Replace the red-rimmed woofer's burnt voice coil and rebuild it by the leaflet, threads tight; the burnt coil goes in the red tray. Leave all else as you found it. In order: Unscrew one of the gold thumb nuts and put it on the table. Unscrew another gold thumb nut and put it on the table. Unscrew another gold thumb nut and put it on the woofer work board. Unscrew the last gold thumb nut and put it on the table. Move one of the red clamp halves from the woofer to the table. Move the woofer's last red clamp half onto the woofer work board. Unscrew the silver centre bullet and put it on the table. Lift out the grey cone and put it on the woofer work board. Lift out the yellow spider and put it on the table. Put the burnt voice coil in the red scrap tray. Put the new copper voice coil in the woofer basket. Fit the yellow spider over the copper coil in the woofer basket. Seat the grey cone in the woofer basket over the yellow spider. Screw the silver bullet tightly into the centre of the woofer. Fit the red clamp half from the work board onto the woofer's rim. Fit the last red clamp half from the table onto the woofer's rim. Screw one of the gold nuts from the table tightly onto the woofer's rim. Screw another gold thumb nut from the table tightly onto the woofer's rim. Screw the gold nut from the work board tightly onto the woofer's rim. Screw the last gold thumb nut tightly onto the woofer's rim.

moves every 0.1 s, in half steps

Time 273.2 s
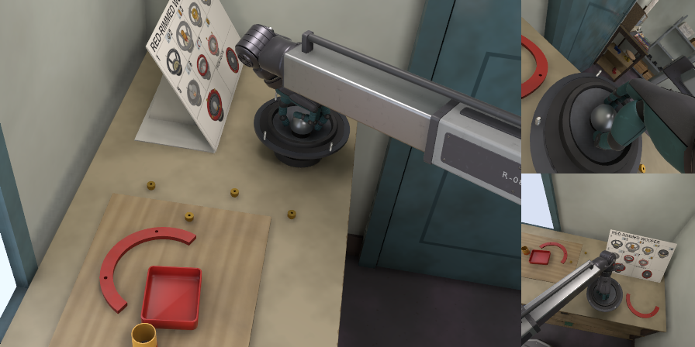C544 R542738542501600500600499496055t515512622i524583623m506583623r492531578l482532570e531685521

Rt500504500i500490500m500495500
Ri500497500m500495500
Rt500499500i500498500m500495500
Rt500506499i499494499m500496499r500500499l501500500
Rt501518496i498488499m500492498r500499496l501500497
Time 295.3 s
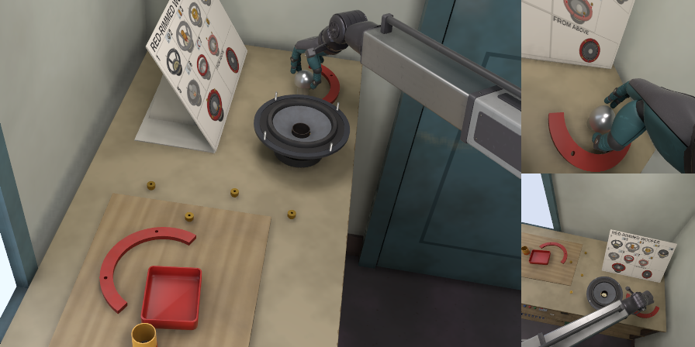C544 R547748599500600500447500585060t515510622i524585623m507585623r491532578l481532570e576692555

R498448499
R498438499
R500444500
R498460499
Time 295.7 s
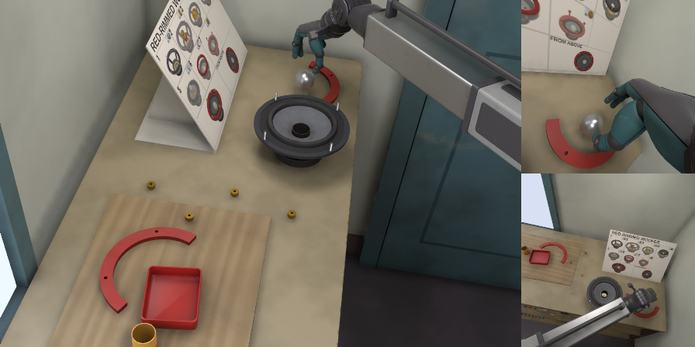C544 R547735599500600500447500585060t515510622i524585623m507585623r491532578l482532570e576682554

R497478501
hold
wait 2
Ri499501500m500499500
Rt500496500i498506499m499490498
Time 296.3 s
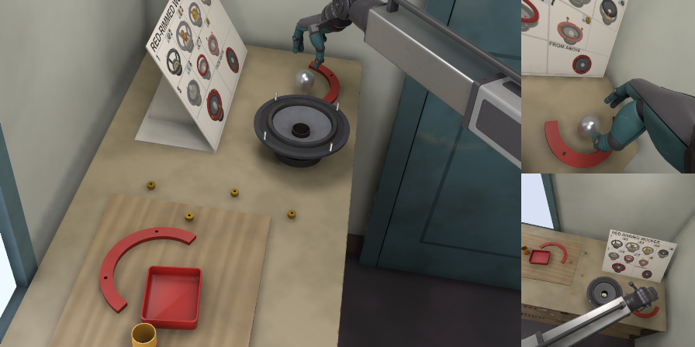C544 R547732599500600500447500585060t515510622i524585623m507585623r491532578l482532570e576680554

Rt500489501i495512498m498471489
Rt500483500i494515496m499460476
Rt500484499i494513496m501463468
Rt500490499m501480479
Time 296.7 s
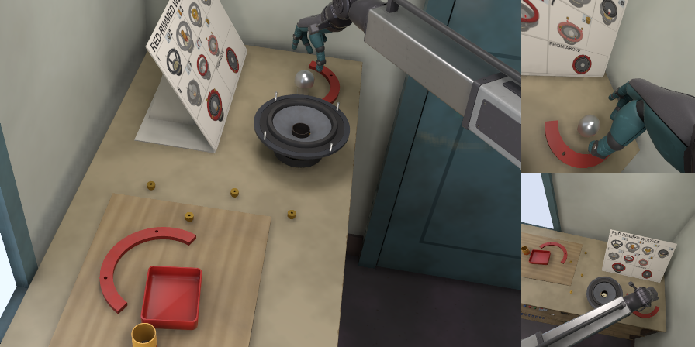C544 R547732599500600500447500585064t515494622i518600620m505546602r491532578l482532570e576680554

hold
Rm500497493
hold
R498494490498504499500t500505500i499497501
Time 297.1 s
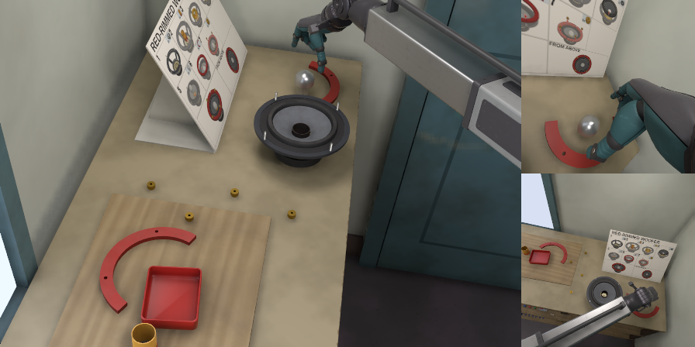C544 R547732599500600500447500585065t515490622i516603619m506538590r491532578l482532570e576680554

R496488476499512497500t500508500i499494502
R495486451501526498500t500511500i499491502
R494492424498542499500t500510500i500490503
R492498405498554499500t500511494i500490498
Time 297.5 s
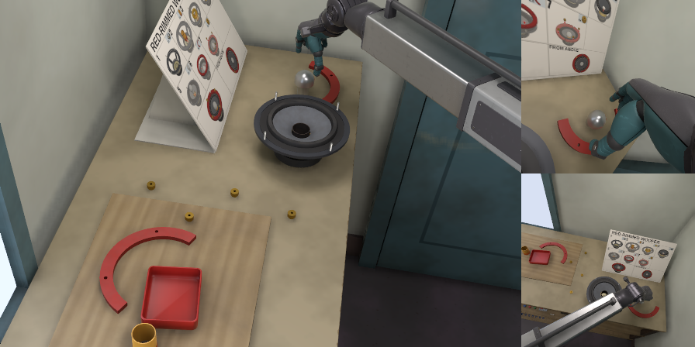C544 R546730591500600499460501592052t515499622i515596621m506537587r491532578l482532571e572678543

R495500395498560499500t500512488i500491494
R497502396498558499500t501510487i500491488
R500504404497554496500t501509490i501491486
R501512425497542496500t501509493i501490489
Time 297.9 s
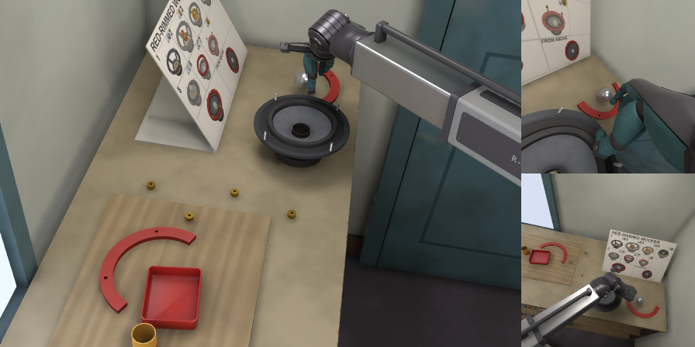C544 R546730567499600498506503600031t516514609i515582611m506537587r491532578l482532571e563678520

R500524458498524499500t501505496i502490494
R500524482498510499500t501505497i501496498
R498514495498504499500t500504499i500497500
Rt500502499i500498499
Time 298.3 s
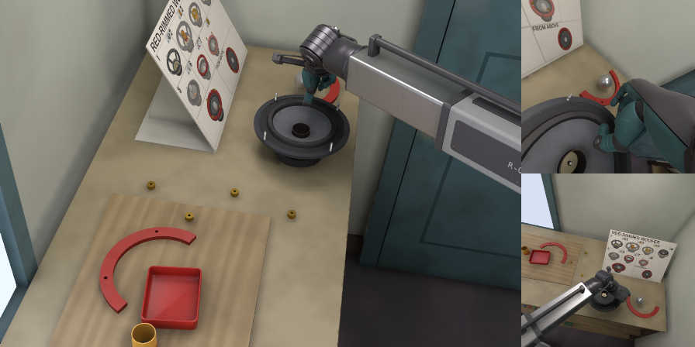C544 R546734561499600497518503598019t517521605i517575605m506537586r491532578l482532571e561681515

Rt500507499i501492498m500499497r500499497l501500498
Rt500500499i500499500m500500501r500499500l501500500
R500506500t501505499i501494499m500499499r500499498l501500499
R500514500t500498500i499502501m500501502r500500501l500500502
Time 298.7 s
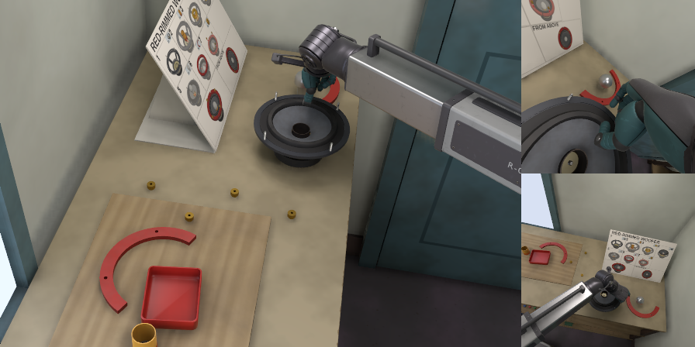C544 R546735561499600497518503598014t517525604i517571605m506536586r491531577l482532569e561681515

R497520501
R497520501m500501501
R500520500i500501500
R500520500
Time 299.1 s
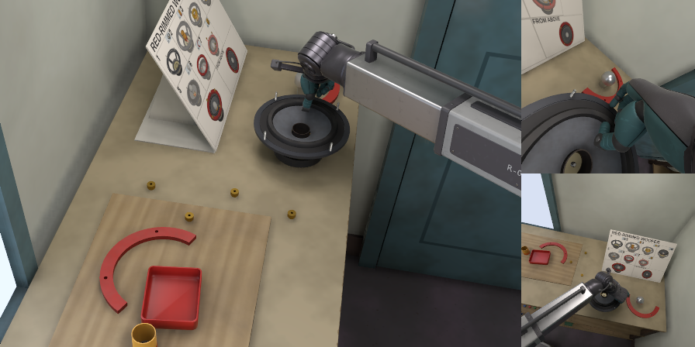C544 R546739561499600497518504598016t517523604i517572605m506537587r491531578l482532571e561685515

R500514500
R498506499
hold
Rt501502500i500500501
Rt501505500i500496501
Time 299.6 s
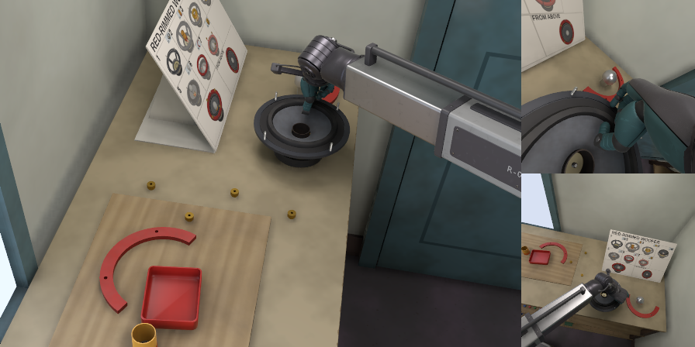C544 R546741561499600497518503598016t517523604i517572604m506537587r491531578l482532571e561686515

hold
Rt500504500
Ri501496501
Rt500502500
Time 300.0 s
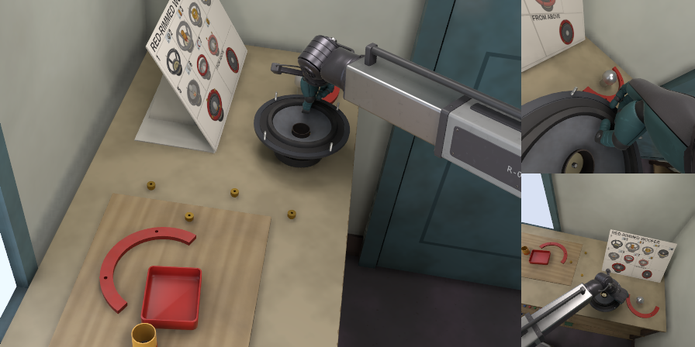C544 R546741561499600497518503598009t518529604i518568605m506537587r491531578l482532571e561686515

Ri500496500
Rt500502500i500496500
R499502502t500499499i500499499r500500499l501501500
Rt500502498i500496498m500499498r500499497l501500498
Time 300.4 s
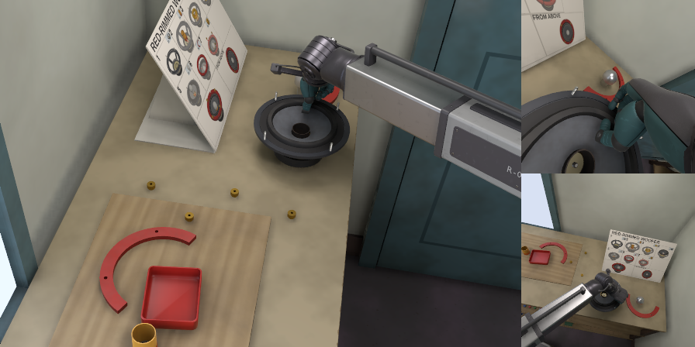C544 R546741561499600497518503598007t517529604i518565605m506537587r491531578l482532571e561686515

Rt500505497i501494497m500498496r500499496l502499496
Rr500499496l502499496
Rm500498496r500499496l502500496
Rm500498496r500499496l502499496
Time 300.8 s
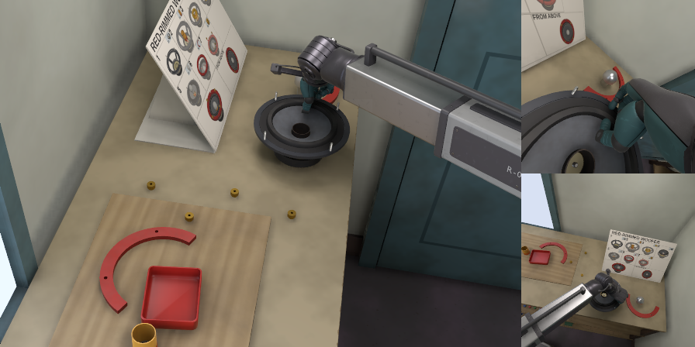C544 R546741561499600497518503598006t518529604i518565604m506534582r492530574l483531565e561686515

Rm501499496r500499496l501499496
Rm501499496r500499496l501499496
Rm500499496r500499496l501500497
Rm500499496r500499496l501500497
R499496502m500499496r500499496l500500498
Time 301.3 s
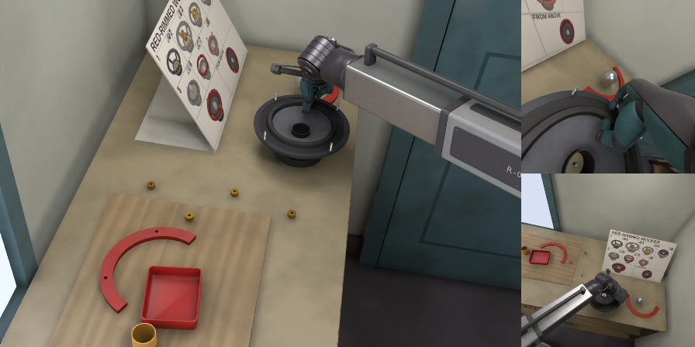C544 R546741561499600497518503598005t518529604i518565604m507533576r492529570l484530560e561686515

R499488502m500499496r500499496l500500498
R498478499m500499496r500500496l500501499
R498472499
R498470499
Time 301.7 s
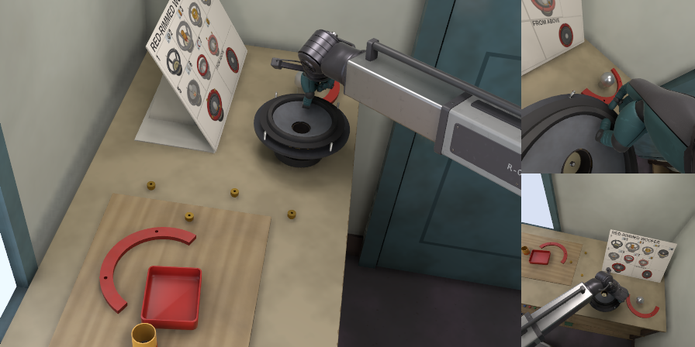C544 R546738561499600497518503598004t518529604i518565605m507532572r492528566l483530558e561683515

R500472500m500501498r500500497l500500499
R500484500
R499496502
hold
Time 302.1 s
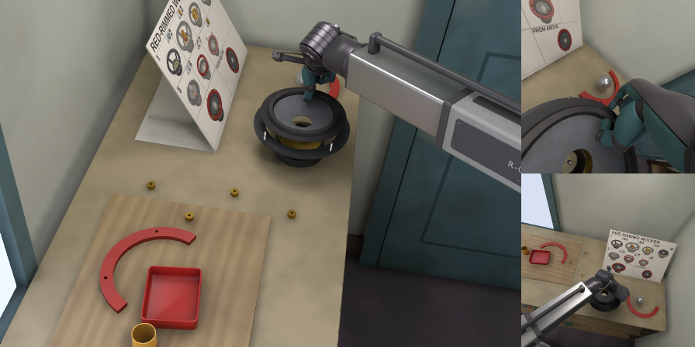C544 R546733561499600497518503598004t518529604i518565605m507532570r492528564l483531556e561679515

hold
R497476496
R493456488
R477460460500506500500
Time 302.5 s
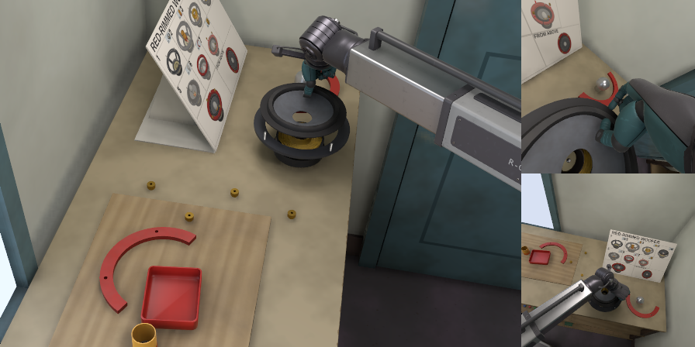C544 R545728560499600497518503598004t518529604i518565605m507533570r492528564l483531556e560675514

R460478432501512498500
R452490415501516498500
R453496409498516499500
R456500408498514499500
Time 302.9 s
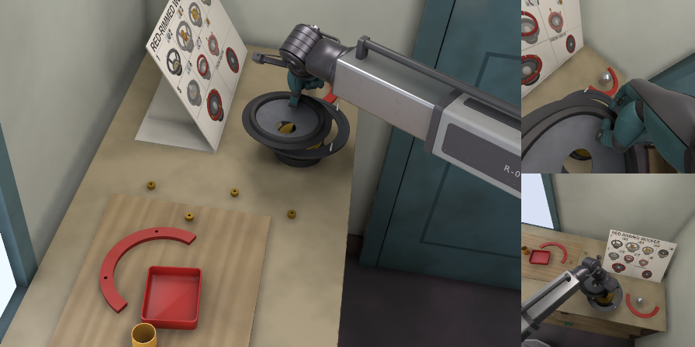C544 R536725542499600497528503596004t518529604i518565605m507533570r492528564l483531556e551673499

R458500408501516498500
R462502408500516500500
R467502408498516499500
R469500407498516499500
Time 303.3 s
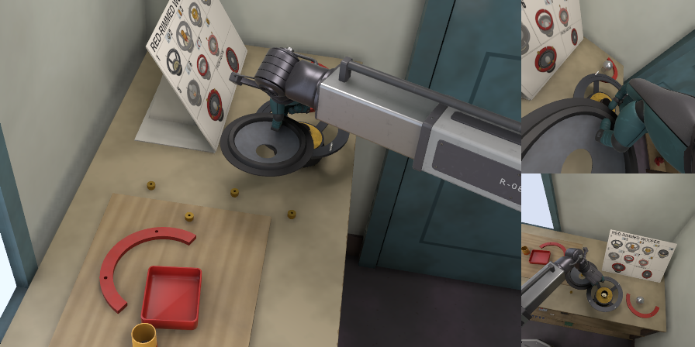C544 R528725522500600498540502592004t518529604i518565605m507533570r492528564l483531556e541673482

R471500408498514499500
R475504408498514499500
R480510413498516499500
R484534428498512499500
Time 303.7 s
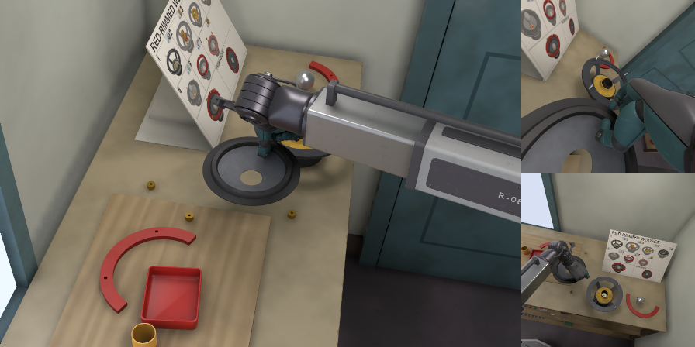C544 R523726504500600498548502587004t518529604i518565605m507533570r492528564l483531556e535674466

R488558447498508499500
R493576472498506499500
R498582490
R500574500
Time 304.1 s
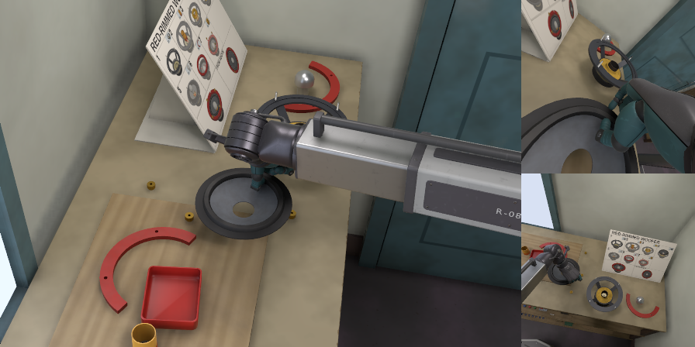C544 R521739494500600498554501584004t518529604i518565605m507533570r492528564l483531556e532687460

R499560502
R499542502
R501526503
R501518503
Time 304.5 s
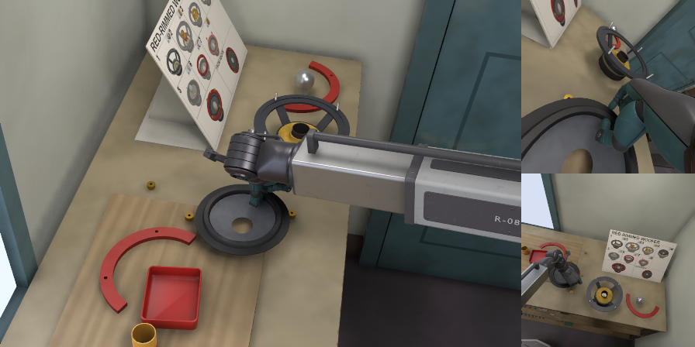C544 R521751494500600498554502584004t518529604i518565605m507533570r492528564l483531556e532695460

R500518500t499503498i501495498
R500512500t500501499i501498499
Rt500499500i500501500r500500501
Rr500500501
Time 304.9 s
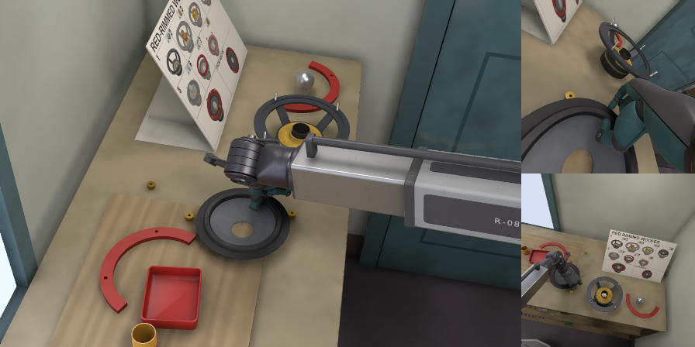C544 R521754494500600498554502584005t518529604i518566605m507533570r492528564l483531556e532697460

Rt500498500i499501500r500500499
Rt500497500i499503500m500500504r500500502l500500502
Rt500497500i500504500m500502509r499501505l500500508
Ri500503500l500500507
